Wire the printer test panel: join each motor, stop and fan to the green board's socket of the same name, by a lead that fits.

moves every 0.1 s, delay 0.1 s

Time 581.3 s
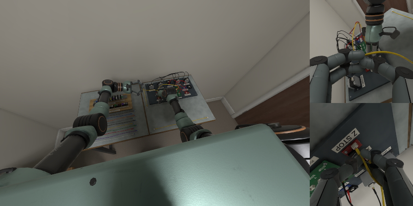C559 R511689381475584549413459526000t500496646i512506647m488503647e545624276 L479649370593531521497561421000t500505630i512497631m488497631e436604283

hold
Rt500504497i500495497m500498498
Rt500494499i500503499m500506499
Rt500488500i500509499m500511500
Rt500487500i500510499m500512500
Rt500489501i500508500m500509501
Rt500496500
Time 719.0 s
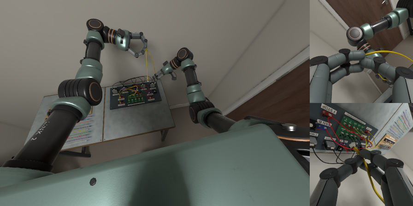C559 R502632376431572498450450429000t500495646i512506647m488502647e556611301 L490577374596528490475562425000t500506630i512497630m488497631e439571301

hold
hold
hold
Rt500506497i500496498m500497498
Rt500498499i500503499m500504499
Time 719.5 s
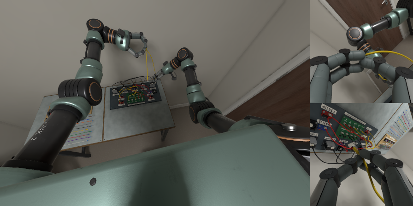C559 R502632376431572498450450429000t500495646i512505647m488502647e556611301 L490577374596528490475562425000t500506630i512497630m488497631e439571301

Rt500490499i500509499m500511499
Rt500489500i500510500m500512500
Rt500488500i500510500
Rt500495500i500505500
Ri500501500
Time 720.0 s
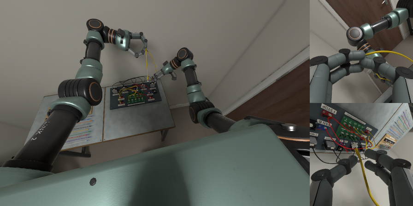C559 R502632376431572498450450429014t500484646i512515647m488514647e556611301 L490577374596528490475562425000t500506630i512497630m488497631e439571301

hold
hold
hold
hold
hold
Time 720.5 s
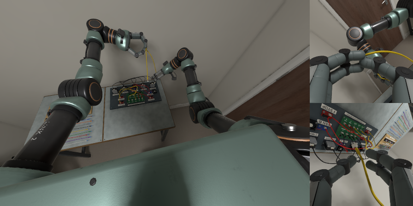C559 R502632376431572498450450429015t500483645i512515647m488515647e556611301 L490577374596528490475562425000t500506630i512497630m488497631e439571301

hold
hold
hold
hold
R501498498
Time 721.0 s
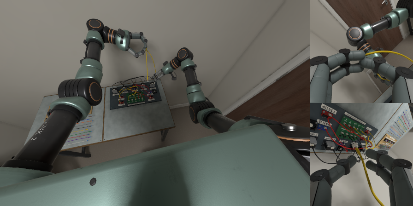C559 R502632376431572498450450429015t500483645i512515647m488515647e556611301 L490577374596528490475562425000t500506630i512497630m488497631e439571301

R502499498t500504500i500496500m500495500
Rt500505500i500495500m500494500
Rt500505500i500495500
Rt500505500i500495500m500494500
Rt500505500i500495500m500494500
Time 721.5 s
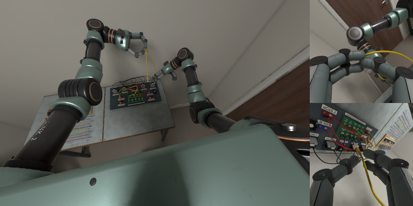C559 R502632376431572498450450429005t500488645i512511647m488510647e556611301 L490577374596528490475562425000t500506630i512497630m488497631e439571301

Rt500505500i500495500
Rt500505500i500495500
Rt500503499i500497499m500497499
Rt500506498i500495498m500494498
Rt500506497i500494497
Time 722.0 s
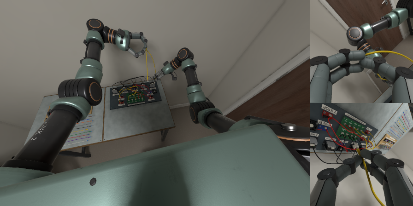C559 R502632376431572498450450429000t500493646i512506647m488504647e556611301 L490577374596528490475562425000t500506630i512497630m488497631e439571301

hold
Ri500495498
hold
hold
Rt500501499i500499499m500500499
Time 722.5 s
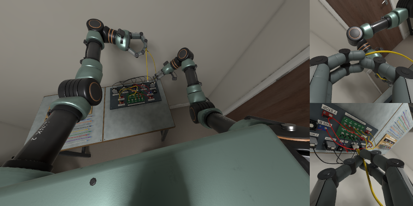C559 R502632376431572498450450429000t500494645i512505646m488502646e556611301 L490577374596528490475562425000t500506630i512497630m488497631e439571301

Rt500495500i500505500m500508500
Rt500491500i500509500m500512500
Rt500490500i500510500m500512500
hold
Rt500497500
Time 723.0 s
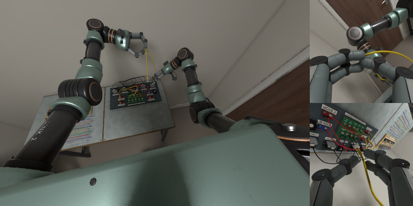C559 R502632376431572498450450429011t500485645i512513646m488513646e556611301 L490577374596528490475562425000t500506630i512497630m488497631e439571301

Ri500501500
hold
hold
hold
hold
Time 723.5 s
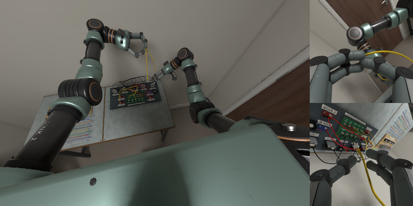C559 R502632376431572498450450429015t500484645i512515646m488516646e556611301 L490577374596528490475562425000t500506630i512497630m488497631e439571301

hold
hold
R499498499
R498498499t500503500i500497500m500497500
Rt500504500i500496500m500496500
hold
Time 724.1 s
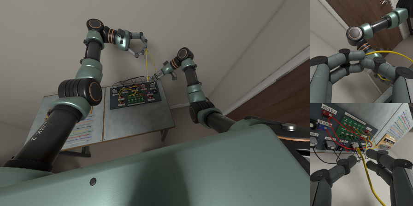C559 R502632376431572498450450429014t500484645i512515646m488515646e556611301 L490577374596528490475562425000t500506630i512497630m488497631e439571301

Rt500504500i500496500m500496500
Rt500504500i500496500m500496500
Rt500504500i500496500m500496500
Rt500504500i500496500m500496500
Rt500504500i500496500m500496500
Rt500504500i500496500m500496500
Rt500504500i500495500m500496500
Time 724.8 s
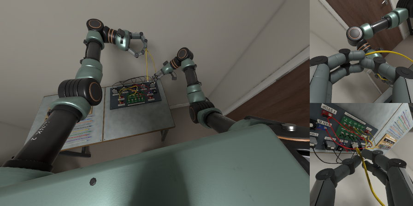C559 R502632376431572498450450429000t500492645i512508647m488507646e556611301 L490577374596528490475562425000t500506630i512497630m488497631e439571301

Rt500505500i500494500m500496500
Rt500506499i500493499m500496500
Rt500502499i500497499m500499500
Rt500506497i500494497m500496498
Rt500508496i500492496m500495497
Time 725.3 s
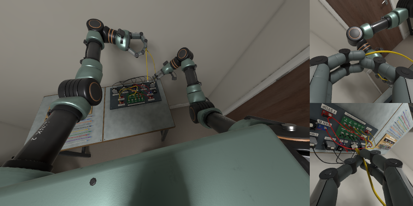C559 R502632376431572498450450429000t500494647i512506648m488504647e556611301 L490577374596528490475562425000t500506630i512497630m488497631e439571301

Rm500495498
hold
hold
B500500501
B500500511
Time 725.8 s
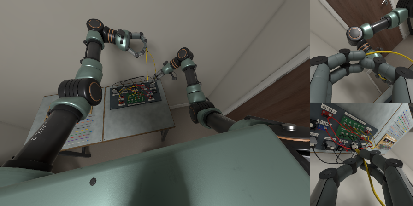C559 R502632376431572498450450429000t500495646i512505647m488503646e556611301 L490577374596528490475562425000t500506630i512497630m488497631e439571301

B501500528
B501500545
B502501551
B501501546
B501501530
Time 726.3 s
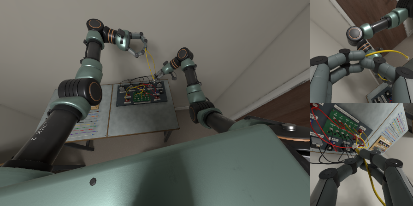C559 R501632376431572498450450429000t500495646i512505647m488503646e555611301 L490577374596528490475562425000t500506630i512497630m488497631e439571300

R501499498
hold
hold
hold
hold
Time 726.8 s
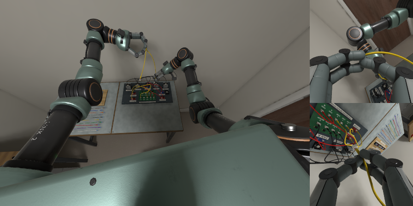C559 R502632376431572498450450429000t500495646i512505647m488503646e556611301 L490577374596528490475562426000t500506630i512497630m488497631e439572301

hold
hold
hold
hold
hold
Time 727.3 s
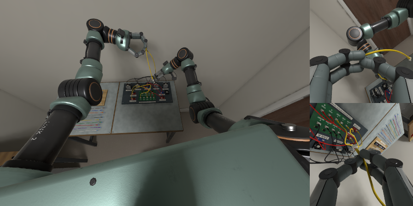C559 R502632376431572498450450429000t500495646i512505647m488503646e556611301 L491577374596527490475562425000t500506630i512497630m488497631e440571301

hold
hold
hold
hold
hold
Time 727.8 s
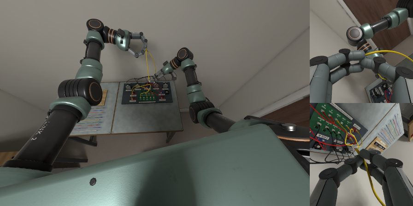C559 R502632376431572498450450429000t500495646i512505647m488503646e556611301 L490577374596528490475562425000t500506630i512497630m488497631e439571301

hold
hold
hold
hold
hold
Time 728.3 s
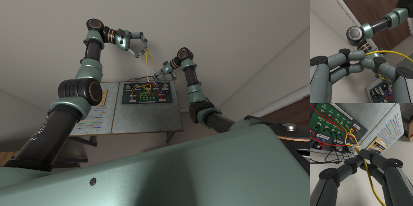C559 R502632376431572498450450429000t500495646i512505647m488503646e556611301 L490577374596528490475562425000t500506630i512497630m488497631e439571301

hold
hold
R505508498499506499500 L502511496500499500500
R511517498498511498500 L505522494500497501500
R515521497498514497500 L507529493500496501500
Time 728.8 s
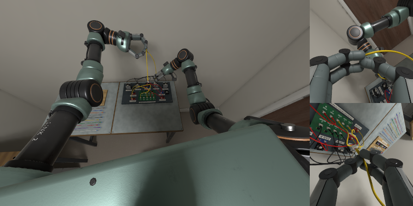C559 R503635376432573500446450433000t500495646i512505647m488503646e557612300 L491580374596528491475562425000t500506630i512497630m488497631e440573300

R516520497498514497500 L508528492500496500500
R515519496498514498500 L507527491500496500500
R514520496498514498500 L505527491500496500500
R513521496498514498500 L503529492500495500500
R511522497498514498500 L500530494500495500500
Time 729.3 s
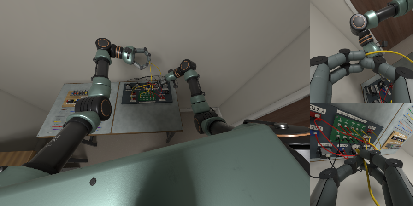C559 R511645375437576514429450450000t500495646i512505647m488503646e562618291 L494594371596528498481561423000t500506630i512497630m488497631e443588294

R509525498498514498500 L497532496500494500500
R507527498498515498500 L495534497500494500500
R505528497498515498500 L492537498500494500500
R504529497498515497500 L490539498501494500500
R505530496498514497500 L489541498500494501500
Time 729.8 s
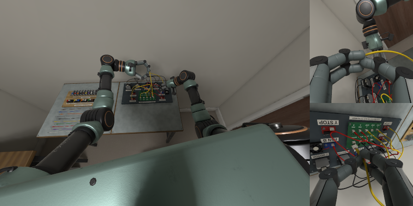C559 R515660375445579526417451472000t500495646i512505647m488503646e563623283 L492613371596528508489561422000t500505630i512497630m488497631e444599287

R505529495498514498500 L489541497500494501500
R505528496499513498500 L490540495500494502500
R504527497499512498500 L491539494500494502500
R502522499500508498500 L493531496
R501519502500505499500 L496525498500497501500
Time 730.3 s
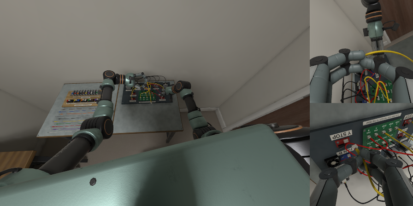C559 R518675374455582535411454494000t500495646i512505647m488502646e560626275 L487634370594530518495561421000t500505630i512497630m488497631e442606281

R499516505500504499500 L499520499
R499514506 L500518498500498501500
R499510505500502500500 L500513498
R499507505500501500500 L500509497500499500500
R499504506 L500504498
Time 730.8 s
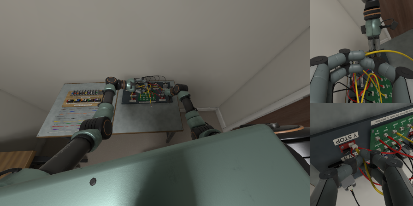C559 R518683377457582538411455498000t500495646i512505647m488502646e558625277 L487644370593531521497561421000t500505630i512497630m488497631e441607280

R500502506 L500502498
R500501506 L500500499
R500500506 L500500499
R500500504
hold
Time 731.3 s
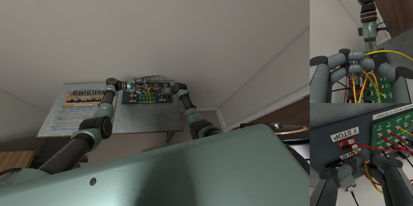C559 R517684381458582538411455498000t500495646i512505647m488502646e557624281 L487645370593531521497561421000t500505630i512497630m488497631e440606280

R500498499
hold
hold
hold
L500499499
hold
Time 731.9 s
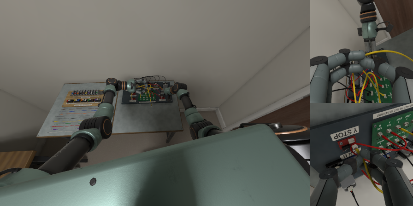C559 R518684381458582538411455498000t500495646i512505647m488502646e557623281 L487645370593531521497561421000t500505630i512497630m488497631e440606280

hold
hold
R499501498500503500500
R499503498500506500500
R499504497501507500500
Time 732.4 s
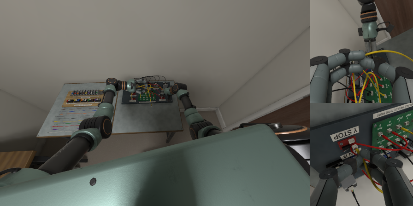C559 R517685381459582539411455501000t500495646i512505647m488502646e557623281 L487645370593531521497561421000t500505630i512497630m488497631e440606281

R499504497501507500500
R499505497
R499504499
R500503499 L500499499
R500503499
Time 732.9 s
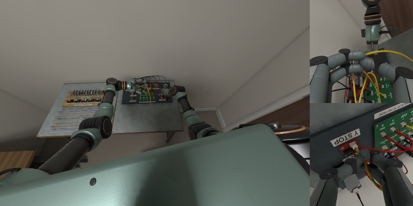C559 R517687381462582543411455507000t500495646i512505647m488502646e555624279 L487645370593531521497561421000t500505630i512497630m488497631e440606281

hold
hold
hold
R501499498
R500496498
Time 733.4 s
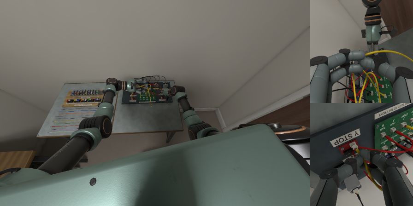C559 R517688381462582543411455507000t500496645i512505647m488502646e555624279 L487645370593531521497561421000t500505630i512497630m488497631e440606281

R500496498500503500500
R500497499500505500500
R500498498500506500500
R500499498500505500500
R500501498
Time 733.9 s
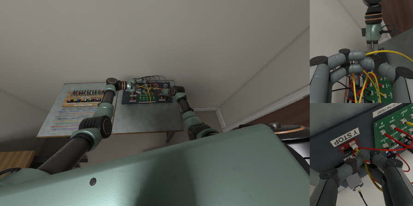C559 R517687380464582545412455513000t500496645i512505647m488502646e554625277 L487645370593531521497561421000t500505630i512497630m488497631e440606281

R500502498
R500502499
R500503498
hold
hold
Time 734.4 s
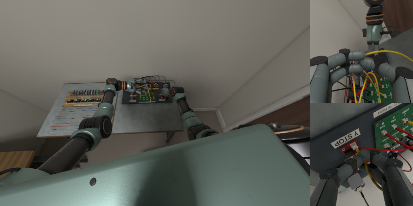C559 R517688380465582545412455514000t500496645i512505647m488502646e554625277 L487645370593531521497561421000t500505630i512497630m488497631e440606281

hold
R500499499
R500496499500501500500
R500496499500503500500
R500497498500505500500
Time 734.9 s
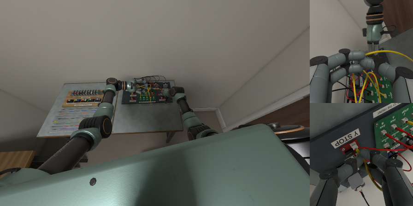C559 R517687380465582545412455515000t500496645i512505647m488502646e554625276 L487645370593531521497561421000t500505630i512497630m488497631e440606281

R499499498
R499501499
R500502499
R501503499t500505498i500494498m500498499
hold
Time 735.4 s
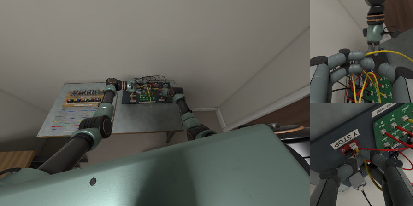C559 R517687380467582547413455518000t500496645i512505647m488502646e553625276 L487645370593531521497561421000t500505630i512497630m488497631e440606281

hold
Rt500506498m500497499
hold
Ri500493497
R500500499
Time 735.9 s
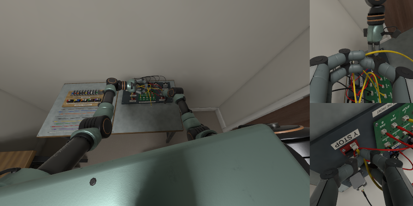C559 R517688380467582547413454518000t500497646i512505647m488503646e553625276 L487645370593531521497561421000t500505630i512497630m488497631e440606281

R500498499m500496498
R500495499
R500493499
R500494499
hold
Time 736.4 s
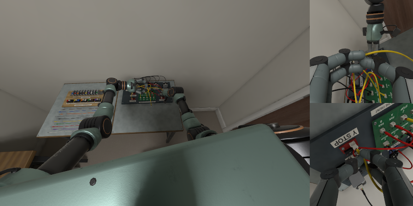C559 R517686380467582547413455518000t500497646i512505647m488502646e553625275 L487645370593531521497561421000t500505630i512497630m488497631e440606281

hold
hold
R501501500499504501500
R501502500498506501500
R500503500499505501500
R500503499
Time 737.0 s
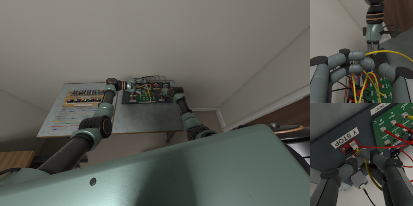C559 R518687380469583547414454523000t500497646i512505647m488502646e553625276 L487646370593531521497561421000t500505630i512497630m488497631e440606281

R500503499
R501503498
R501503498
hold
hold
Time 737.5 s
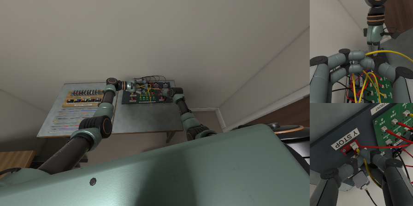C559 R518688381469582548415454525000t500497646i512505647m488502646e553625276 L487645370593531521497561421000t500505630i512497630m488497631e440606281

R501504498
R501506497
R501507497
R502508496
hold
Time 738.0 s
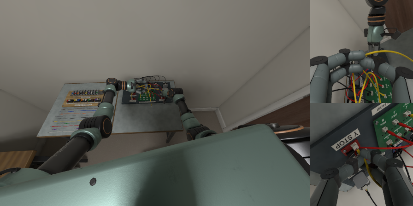C559 R518688381469582548415453524000t500497645i512506647m488503646e553625276 L487645370593531521497561421000t500505630i512497630m488497631e440606282

hold
hold
hold
hold
R501508497
